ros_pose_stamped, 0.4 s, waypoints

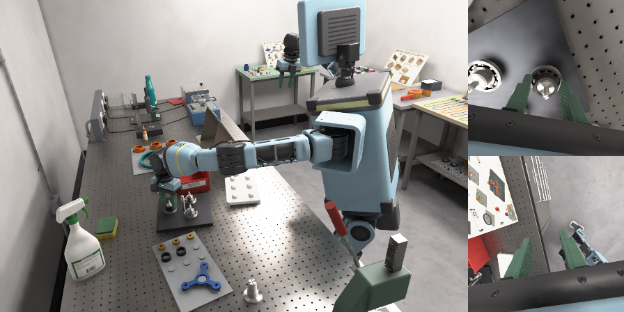R 367 -250 365, 19 -1 -98, -69 -72 -12, 41. L 592 447 54, 1 0 -100, 100 -2 1, 42. Base. Camera -186 1297 833, 43 -78 -46, -89 -46 -5
right_pose: {position: {x: 0.3674, y: -0.2501, z: 0.3652}, orientation: {x: -0.922, y: 0.376, z: -0.089, w: 0.029}}
right_gripper: {position: 0.0413}
left_pose: {position: {x: 0.5925, y: 0.4472, z: 0.0538}, orientation: {x: 0.715, y: 0.699, z: 0.005, w: 0.004}}
left_gripper: {position: 0.0415}
base: {forward: 0.0000, left: 0.0000, turn_left: 0.000}

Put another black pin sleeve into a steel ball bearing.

right_pose: {position: {x: 0.3676, y: -0.2504, z: 0.3651}, orientation: {x: -0.920, y: 0.380, z: -0.090, w: 0.027}}
left_pose: {position: {x: 0.5651, y: 0.4781, z: 0.1038}, orientation: {x: 0.719, y: 0.695, z: 0.004, w: 0.002}}
left_gripper: {position: 0.0625}
base: {forward: 0.0000, left: 0.0001, turn_left: -0.001}
